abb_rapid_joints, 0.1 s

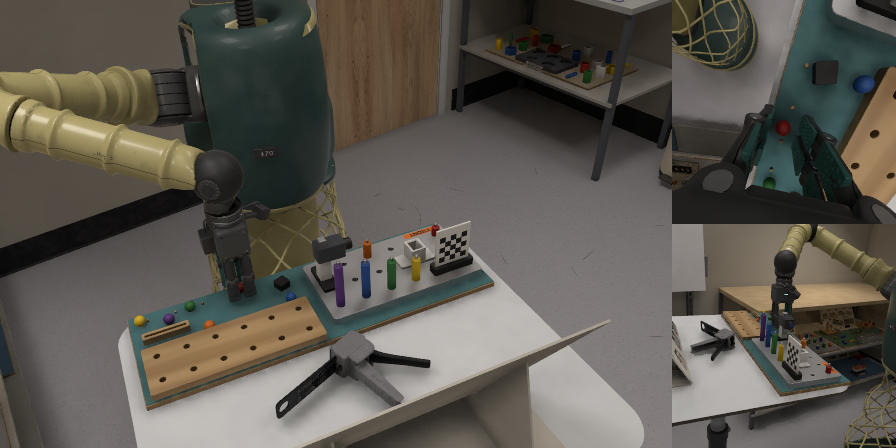R joints 121 39 64 117 -70 -75 -33, 633 -95 35, -1 0 -100, 97 23 -1, 34. Torso joints 566. Camera 1524 -30 785, -80 11 -59, 18 98 -6
MoveAbsJ [121.3,38.7,63.7,116.9,-69.9,-75.1,-33.3], vmax, fine, tool0;
g_MoveTo 33.9;
Set_torso [566.0];

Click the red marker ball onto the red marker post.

MoveAbsJ [121.1,38.7,63.5,117.1,-70.2,-74.7,-33.1], vmax, fine, tool0;
